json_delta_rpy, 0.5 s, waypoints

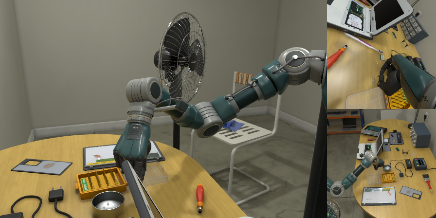R 578 -447 42, -3 -1 -100, 97 26 -4, 0, tips 16 38 107, 20 52 108, 6 45 63, -10 42 56, -22 41 51. Camera 1108 -102 413, -85 -45 -29, -47 88 0

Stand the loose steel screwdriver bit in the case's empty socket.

{"arm": {"position": {"x": 8.9, "y": -74.9, "z": -7.0}, "rotation": {"roll": -1.5, "pitch": 6.5, "yaw": 1.4}, "thumb": {"thumb_x": 2.4, "thumb_y": 10.2, "thumb_z": -5.4}, "index": {"index_x": 1.2, "index_y": -9.7, "index_z": -6.1}, "middle": {"middle_x": 0.0, "middle_y": 0.0, "middle_z": -0.1}, "ring": {"ring_x": -0.2, "ring_y": 0.2, "ring_z": -0.4}, "little": {"little_x": 0.4, "little_y": 0.0, "little_z": 0.0}}}
